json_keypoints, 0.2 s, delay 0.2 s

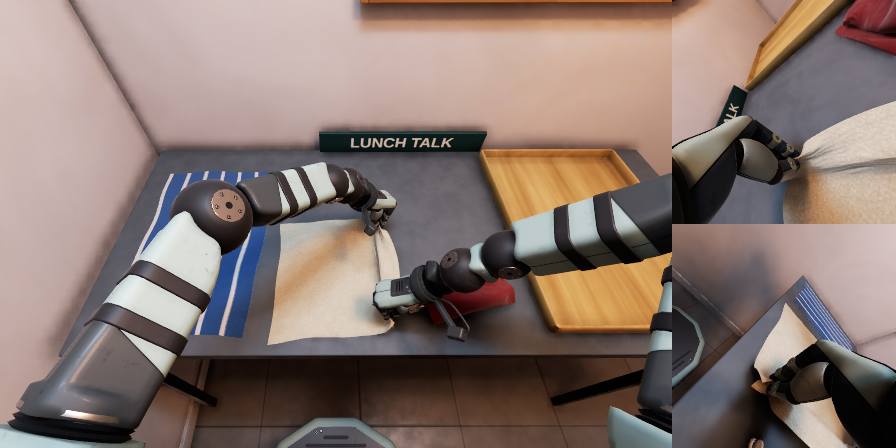R 368 -104 38, 0 -1 -100, 12 99 -1, 0, tips 12 28 106, 18 39 104, 2 40 106, -11 38 102. L 598 -110 37, 0 -1 -100, -55 83 -1, 0, tips 11 -31 104, 18 -38 104, 3 -39 104, -11 -39 103. Base. Head 0 53. Camera 128 -2 651, 61 0 -80, 0 -100 0
{"right": {"points": [368.1, -102.8, 158.2, 366.3, -113.6, 38.3, 368.8, -93.8, 38.2], "thumb": [11.6, 28.5, 105.8], "index": [17.9, 39.4, 104.5], "middle": [2.3, 39.9, 106.1], "ring": [-10.7, 37.8, 102.5]}, "left": {"points": [598.0, -109.3, 157.3, 592.9, -102.0, 37.2, 604.0, -118.7, 37.4], "thumb": [11.4, -30.6, 103.6], "index": [18.4, -37.6, 104.0], "middle": [2.7, -39.0, 103.8], "ring": [-10.9, -38.7, 102.6]}, "base": [0.0, 0.0, 0.000], "head": [-0.001, 0.918]}

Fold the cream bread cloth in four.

{"right": {"points": [370.0, -34.2, 191.9, 368.1, -57.6, 73.8, 370.7, -37.8, 71.6], "thumb": [15.8, 58.4, 92.8], "index": [16.0, 27.9, 99.3], "middle": [4.2, 31.4, 101.4], "ring": [-10.7, 38.6, 102.4]}, "left": {"points": [604.6, -38.8, 190.9, 599.5, -45.4, 70.7, 610.5, -62.0, 72.8], "thumb": [15.1, -51.1, 94.8], "index": [15.2, -25.4, 98.2], "middle": [3.6, -34.9, 101.5], "ring": [-10.9, -39.5, 102.5]}}
